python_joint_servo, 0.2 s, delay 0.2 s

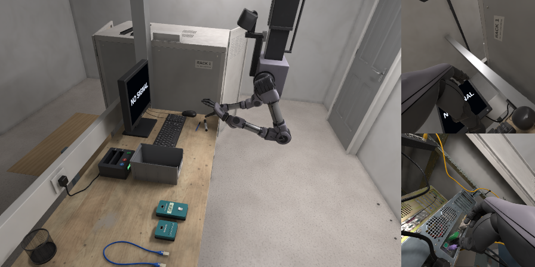R joints -12 12 83 83 41 20, 455 -442 747, 99 -4 -10, -3 -100 7, 32, tips 15 23 124, 23 70 125, 5 70 125, -11 40 66, -27 37 59. L joints -35 6 139 144 -11 -145, 388 132 1020, 96 -12 -25, -22 18 -96, 96, tips 15 12 123, 26 -105 124, 5 -106 125, -16 -106 122, -40 -102 103. Torso joints 442. Base. Camera 242 1543 1788, 10 -82 -57, -99 -16 6
right.servo_j([-0.207, 0.212, 1.446, 1.446, 0.707, 0.354])
right.gripper.move(0.032)
right.move_thumb(0.015, 0.023, 0.124)
right.move_index(0.023, 0.070, 0.125)
right.move_middle(0.005, 0.070, 0.125)
right.move_ring(-0.011, 0.040, 0.066)
right.move_little(-0.027, 0.037, 0.059)
left.servo_j([-0.613, 0.111, 2.430, 2.507, -0.197, -2.530])
left.gripper.move(0.096)
left.move_thumb(0.015, 0.012, 0.123)
left.move_index(0.026, -0.105, 0.124)
left.move_middle(0.005, -0.106, 0.125)
left.move_ring(-0.016, -0.106, 0.122)
left.move_little(-0.040, -0.102, 0.103)
torso.move(0.442)
base.move(0.000, 0.000, 0.000)

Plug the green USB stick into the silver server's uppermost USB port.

right.servo_j([-0.474, 0.276, 1.645, 1.450, 0.777, 0.436])
right.move_index(0.022, 0.071, 0.125)
right.move_middle(0.005, 0.071, 0.125)
left.servo_j([-0.612, 0.110, 2.429, 2.505, -0.197, -2.529])
